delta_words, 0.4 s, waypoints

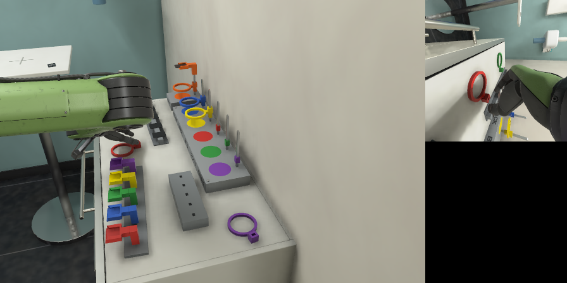R -243 563 897, 69 64 34, -44 1 90, 19, tips 15 23 124, 16 72 126, 6 43 74, -10 40 66. Base. Camera 602, 0 54 84, 100 0 0

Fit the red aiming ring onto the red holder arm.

R right 1 down 7 away 1 tipaway 0 open 1t500500500i500500500m500500500r500500500 B500500500
